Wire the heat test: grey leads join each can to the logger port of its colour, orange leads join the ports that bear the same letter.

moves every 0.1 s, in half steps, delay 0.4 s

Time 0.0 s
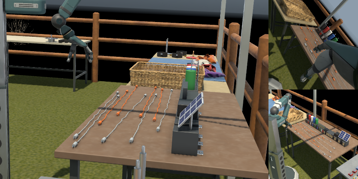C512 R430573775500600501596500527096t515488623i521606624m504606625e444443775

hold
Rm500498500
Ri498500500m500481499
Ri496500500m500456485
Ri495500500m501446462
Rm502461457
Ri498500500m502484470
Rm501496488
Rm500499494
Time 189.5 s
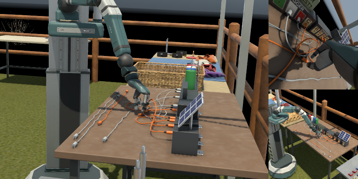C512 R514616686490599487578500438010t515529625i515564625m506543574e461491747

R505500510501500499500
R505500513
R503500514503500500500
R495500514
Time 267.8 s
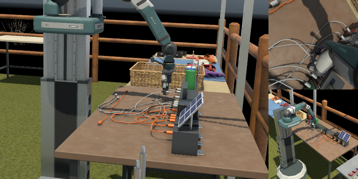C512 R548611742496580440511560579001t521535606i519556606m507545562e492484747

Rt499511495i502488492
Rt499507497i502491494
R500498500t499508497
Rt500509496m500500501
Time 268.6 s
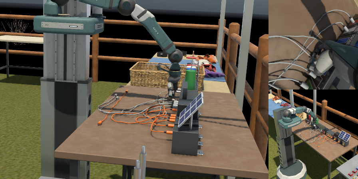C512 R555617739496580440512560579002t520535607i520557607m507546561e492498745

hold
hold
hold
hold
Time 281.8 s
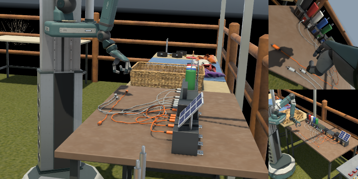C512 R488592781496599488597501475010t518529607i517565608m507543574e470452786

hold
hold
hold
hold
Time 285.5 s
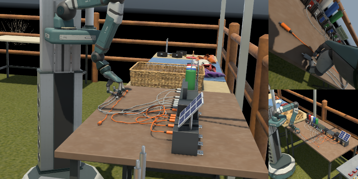C512 R480622780496599489595500470010t518529607i517565608m507543574e478485778

hold
R500502500t500505500i501496501
R500504500
Ri500495501
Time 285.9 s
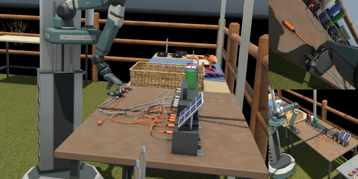C512 R480625781496599489596500471010t518529607i518565607m507543574e480489778

R499504501500500500500i500495501
hold
Rt500501498i501497499
R497506500t501510494i502489494m500500498
Rt502519488i504483488m500500497
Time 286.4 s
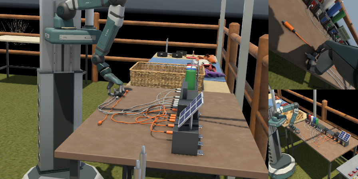C512 R481625781497599489596500471004t518533607i518561607m507543574e480489779

R499498499t502520487i504481487m500500497
R497490500t502520488i504480487m500500497
R499474499m500500497
R503460500t502519490m500500497
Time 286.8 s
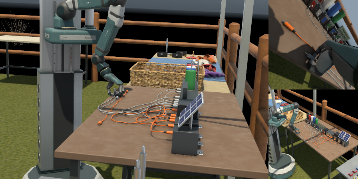C512 R481625781497599489596500471001t518535605i519558606m507543573e480489779

R513444504506506500500t503519489i504479486m500500497
R522430509514514499500
R526424519527526500500m500500497
R528426529534536502500
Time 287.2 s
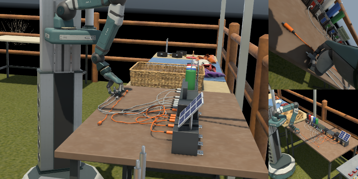C512 R480622781497599489596500471000t518537604i519558607m507544569e479486779

R529434530535542503500
R531440529535544503500i505479485m500501498
R534446529534544504500
R535450530533546506500
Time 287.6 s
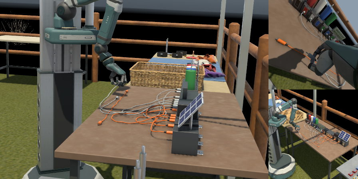C512 R484608783496600501592504461000t518537604i519557607m507544566e474468784

R538456533531546507500
R541462535530548509500
R544472541529548510500
R550478546527548512500
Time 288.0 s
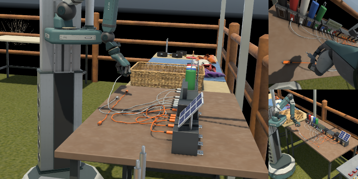C512 R491595791499596528575519437000t518537604i518557607m507544563e464451793

R554488550526548513500
R559494555522550515500
R562500560520550516500
R566504564518550516500
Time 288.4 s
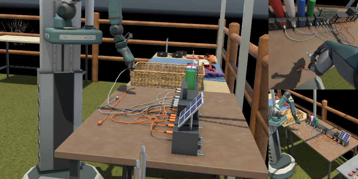C512 R500586799507587549547540421000t518537604i518557607m507545563e459444800

R573514563513544515500
R578526557508532512500
R585548547
R592566536501500501500
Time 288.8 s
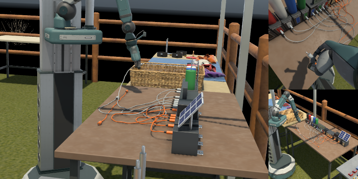C512 R513584812518579558511558419000t518537604i518557607m507545563e462446808

R592578528500496500500
R590584521t503519490i505479484
R590586515500496497500
R590582512
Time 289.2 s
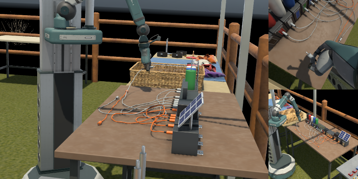C512 R530590824524578558486562423000t518537604i518557607m507545563e472457815

R582564506
R571546500
R551526495
R531510493
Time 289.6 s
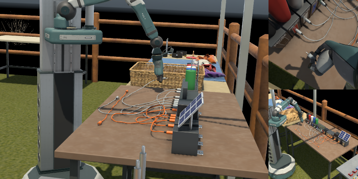C512 R550608830522578559488562423000t518537605i519557607m507545563e485480819

R517502494
R508502497
hold
R501500499
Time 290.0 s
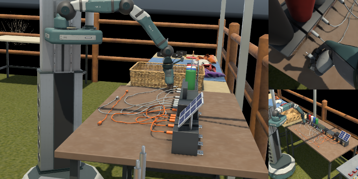C512 R565619831522578559488562423000t518537605i519557607m507545563e489500819

R500500500500502500500
hold
hold
R501496496499498507500
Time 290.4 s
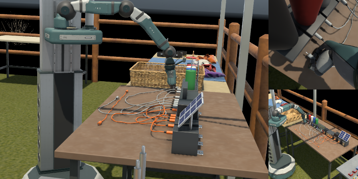C512 R568619830522577559489562423000t518537605i519557607m507545563e490502819

R503494494499496516500
R504494496499494518500
R506494497499496516500
R506496497
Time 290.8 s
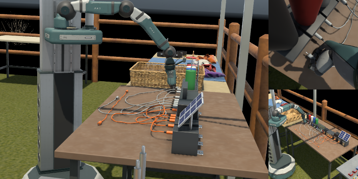C512 R568619830523577559488562423000t518537605i519557607m507545563e490503819

R504500498500502500500
R506502500500504494500
R508502500500506492500
R510500498500506492500
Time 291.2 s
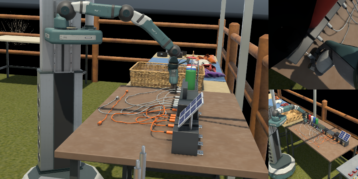C512 R569618829512580559483560422000t518537605i519557607m507545563e490510818

R511496497501506493500t503519490i505479483
hold
hold
hold
